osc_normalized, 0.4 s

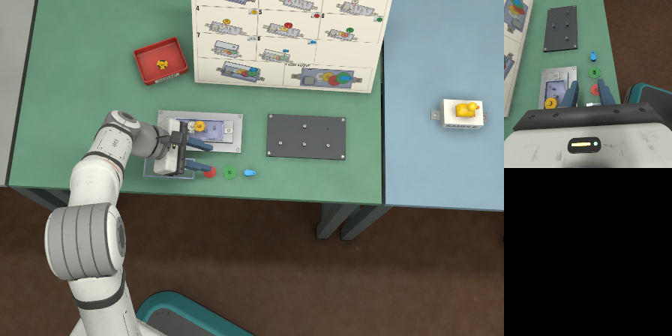R 545 151 58, 31 -64 -71, -90 -43 -1, 36. Camera 281 -100 1291, 23 12 -97, 48 -88 1

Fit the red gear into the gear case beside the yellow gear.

[-0.059, -0.050, -0.115, 0.000, 0.000, 0.000, 0.34]
